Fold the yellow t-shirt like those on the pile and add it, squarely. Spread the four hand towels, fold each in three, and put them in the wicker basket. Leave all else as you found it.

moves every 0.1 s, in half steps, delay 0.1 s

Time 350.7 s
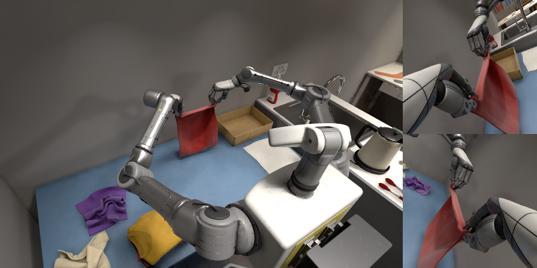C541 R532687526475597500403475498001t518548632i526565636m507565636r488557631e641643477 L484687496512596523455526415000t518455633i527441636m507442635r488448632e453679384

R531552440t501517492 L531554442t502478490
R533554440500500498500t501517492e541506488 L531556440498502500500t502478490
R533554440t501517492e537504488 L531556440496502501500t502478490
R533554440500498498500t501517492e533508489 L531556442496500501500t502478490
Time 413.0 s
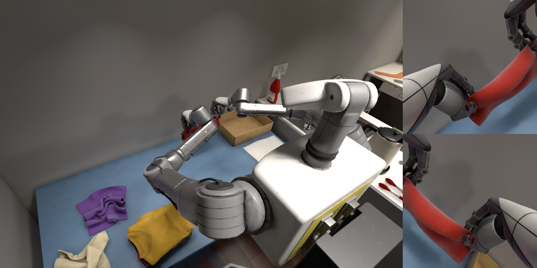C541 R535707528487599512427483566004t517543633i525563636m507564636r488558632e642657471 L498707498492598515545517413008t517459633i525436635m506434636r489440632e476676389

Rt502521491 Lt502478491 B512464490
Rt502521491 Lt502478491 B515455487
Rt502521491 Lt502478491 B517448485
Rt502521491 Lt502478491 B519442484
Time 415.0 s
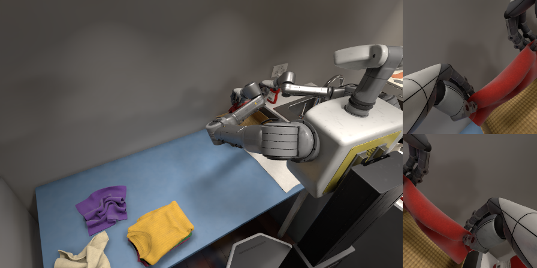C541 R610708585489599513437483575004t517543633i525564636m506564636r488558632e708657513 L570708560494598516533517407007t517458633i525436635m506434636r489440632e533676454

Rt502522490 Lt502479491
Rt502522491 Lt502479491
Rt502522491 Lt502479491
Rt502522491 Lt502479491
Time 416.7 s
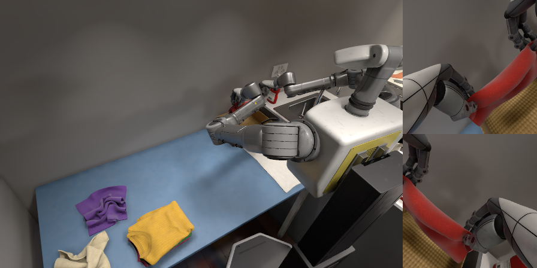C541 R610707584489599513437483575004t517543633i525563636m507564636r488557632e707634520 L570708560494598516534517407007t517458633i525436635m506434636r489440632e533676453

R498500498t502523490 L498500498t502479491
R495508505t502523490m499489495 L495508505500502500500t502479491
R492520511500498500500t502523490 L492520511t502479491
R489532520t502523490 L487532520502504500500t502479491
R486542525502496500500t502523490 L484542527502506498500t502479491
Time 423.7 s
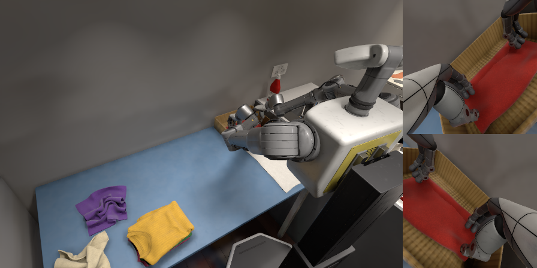C541 R613754583504600495433506574035t514525634i525576635m507576635r488577632e685653520 L573754558502600494533494406033t515474634i525425635m507425635r489424631e551685453

R502424486495494495500t500499500i500501500m500501500r500501500 L502424486491510497500t500501500i500499500m500499500r500499500
R505418479497492496500t499496500i500503500m500503500r500503500 L501418480491516497500t499505500i500495500m500495500r500495500e457474507
R506418473497492496500 L502418475492520499500e455472507
R507422468495490497500t500498500 L501424469492520499500e458474505
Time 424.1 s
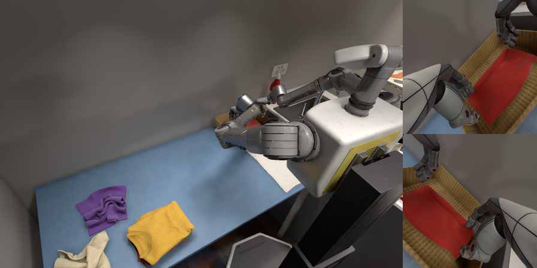C541 R614739580507600494431509572041t514522634i525579635m507579635r488580632e689638523 L573738555503599489525488404040t514477634i525421635m507421635r489421631e543681454

R509426466495488497500 L502434463491520497500e462478500
R512430458495488497500 L501442455489520498500
R513438451495488497500 L502448447489520498500
R511450454495488497500 L502458451492518499500
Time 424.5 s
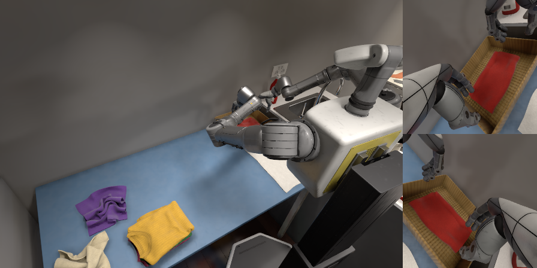C541 R616724573509599492426512566043t514521634i525580635m507580635r488581632e695623524 L574725547502598483510483402044t514479634i525419635m507419635r489419631e533677452

R508464462497492496500 L500472460494514499500
R505482479498496498500 L499486478
R501494492
L500500498
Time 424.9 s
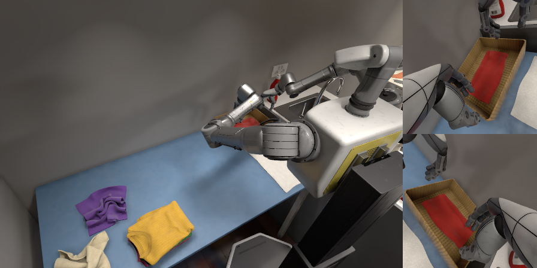C541 R618718567511599491423514562043t514521634i525580635m507580635r488581632e699616523 L574720540500598480503480402044t514479634i525419635m507419635r489419631e528677450

hold
hold
hold
R499496494
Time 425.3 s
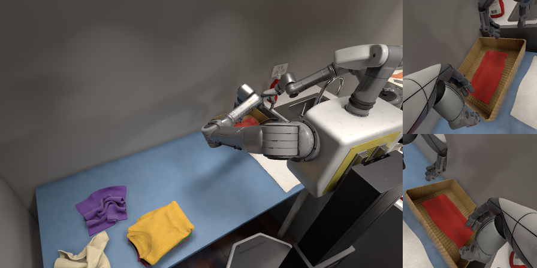C541 R618718568511599491423514562043t514521634i525580635m507580635r488581632e699615523 L574720540501598479503479402044t514479634i525419635m507419635r489419631e528677450

R499496492 L499498496
R499498494 L499498496
hold
hold
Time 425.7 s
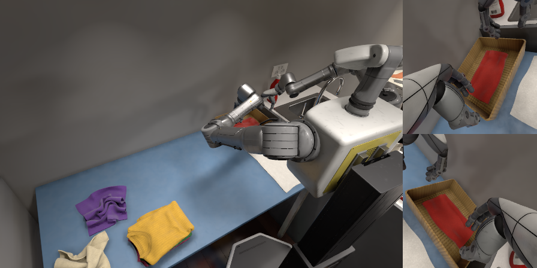C541 R618718567511599491423514562043t514521634i525580635m507580635r488581632e699615523 L574720540501598479503479402044t514479634i525419635m507419635r489419631e528677450

hold
L509500482502498500500t500503500i500497500m500497500r500497500
L525504466504494501500t500501500i500499500m500499500r500499500
L540510447508488501500t499504500i500496500m500496500r500496500
L551516435510486500500t500501500i500499500m500499500r500499500
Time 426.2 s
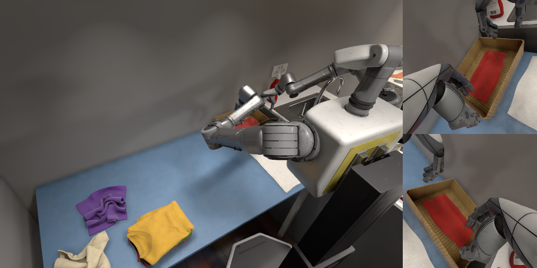C541 R618718567511599491423514562043t514521634i525580635m507580635r488581632e699615523 L576721537501598481505481402047t513481634i525418635m507417635r489417631e528679448

L554520431510486500500t499504500i500496500m500496500r500496500
L554524433508486501500t500501500i500499500m500499500r500499500e521542468
L553528435508488501500t499504500i500496500m499496500r500496500e524540472
L549532438506488501500t500501500i500499500m499499500r500499500e528540471
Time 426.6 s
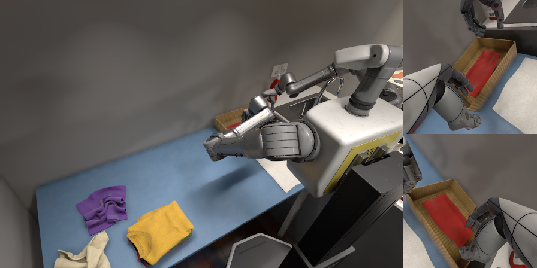C541 R618718567511599491423514562043t514521634i525580635m507580635r488581632e699615523 L587725524502599488515488402053t513484634i525415635m507414635r488414631e531689440

L547536440506488501500t499504500i500496500m500496500r500496500e532540471
L549540440507488503500t500501500i500499500m500499500r500499500
L549548440505488503500t499504500i500496500m500496500r500496500
L550552442504490501500t500501500i500499500m500499500r500499500
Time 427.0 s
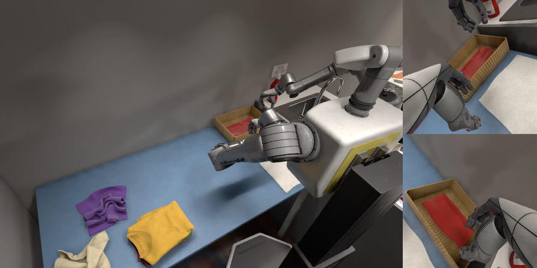C541 R618718567511599491423514562043t514521634i525580635m507580635r488581632e699615523 L598733512502600494524494403059t512486634i525412635m506411635r488411631e537698433

L546556442504490501500t499505500i500496500m500496500r500496500
L544558444504490501500t500502500i500499500m500499500r500499500e535530464
L537560452504490501500t499505500i500496500m500496500r500496500e532524469
L532558459504492501500t500502500i500498500m500498500r500498500e530522471
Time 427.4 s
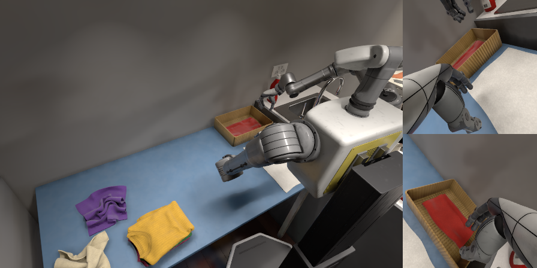C541 R618718567511599491423514562043t514521634i525580635m507580635r488581632e699615523 L608744501501600498532498405065t512490634i525409635m506408635r488408631e546706424

L525552466502492502500t499504500i500495500m500495500r500495500e525518476
L520548473502494500500t499506500i500493500m500493500r500493500
L515544477502496500500t499509499i500490500m500490500r500490500
L511542480502496500500t498511499i500489500m500489500r500489500
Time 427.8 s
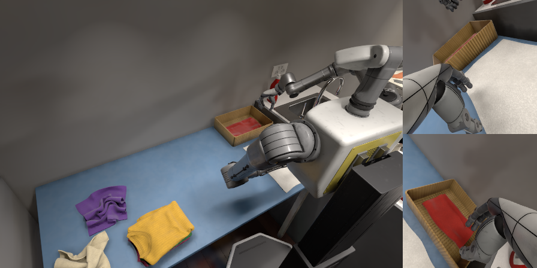C541 R618718567511599491423514562043t514521634i525580635m507580635r488581632e699615523 L614757493500600500538500407078t511496634i525402636m506402635r488401632e552711417

L510538484502496500500t498511499i500489500m500489500r500489500
L506536487i500494500
L503528491502498500500i500497500
L501520494
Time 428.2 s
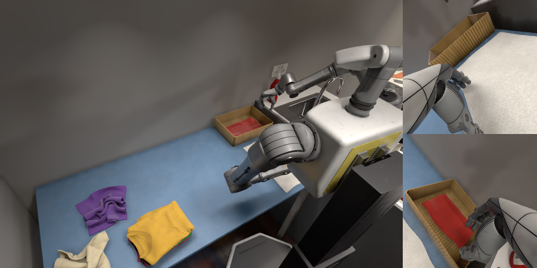C541 R618718567511599491423514562043t514521634i525580635m507580635r488581632e699615523 L616765491499600501540501408102t509507633i525389635m507390635r488389632e554712415

hold
L500502498
hold
hold
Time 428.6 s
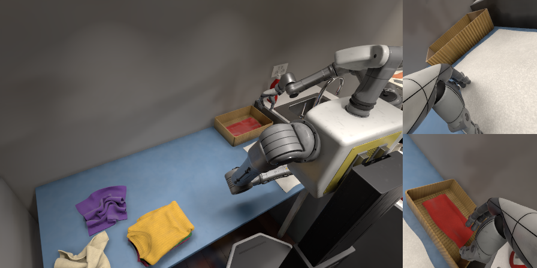C541 R618718567511599491423514562043t514521634i525580635m507580635r488581632e699615523 L616768490500600501540501408103t509508633i525389635m507389635r488389632e555713414

hold
hold
hold
L498498500
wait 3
L500500498
hold
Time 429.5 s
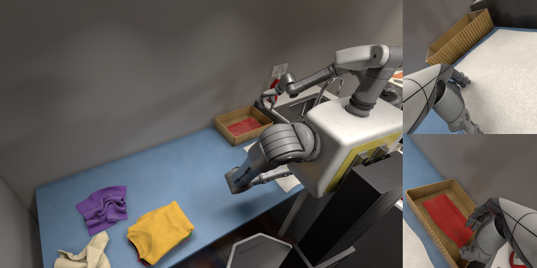C541 R618718567511599491423514562043t514521634i525580635m507580635r488581632e699615523 L616768491500600501540501408103t509508633i525389635m507389635r488389632e555713414

L499500496
L499500496
L500502498
hold
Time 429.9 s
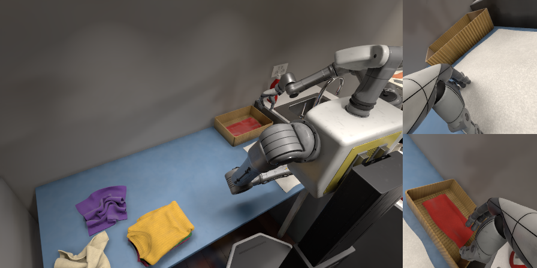C541 R618718567511599491423514562043t514521634i525580635m507580635r488581632e699615523 L616768491500600501540502408103t509508633i525389635m507389635r488389632e555713414

hold
L498500498
L493500495
L486500490
L475500484
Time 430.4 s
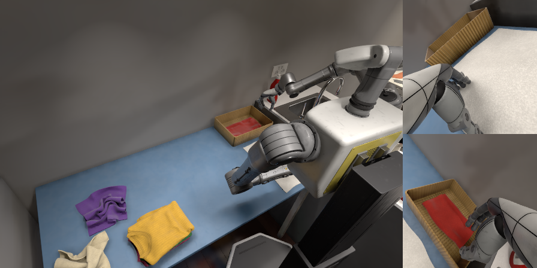C541 R618718567511599491423514562043t514521634i525580635m507580635r488581632e699615523 L616769491500600501540502408103t509508633i525389635m507389635r488389632e555713414

L464502477
L457502472
L455502473
L456500475
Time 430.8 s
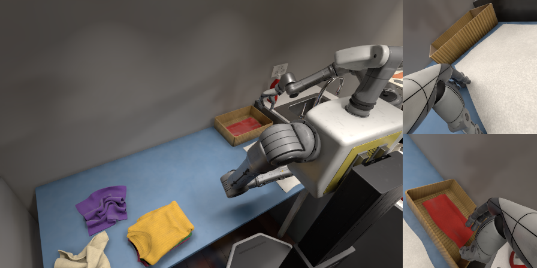C541 R618718567511599491423514562043t514521634i525580635m507580635r488581632e699615523 L609769487500600502540502408103t509508633i525389635m507389635r488389632e549714409

L457502474
L457504472
L457506472
L457504474
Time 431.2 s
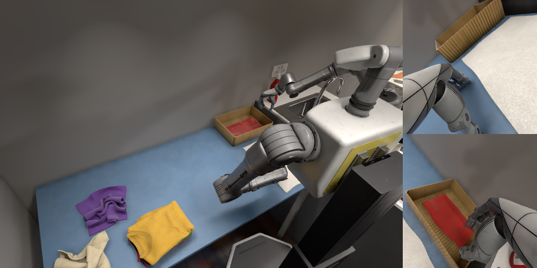C541 R618718567511599491423514562043t514521634i525580635m507580635r488581632e699615523 L599770481500600502540502408103t509508633i525389635m507389635r488389632e539713401

L455504473
L455504473
L455504473
L455504473m499502500
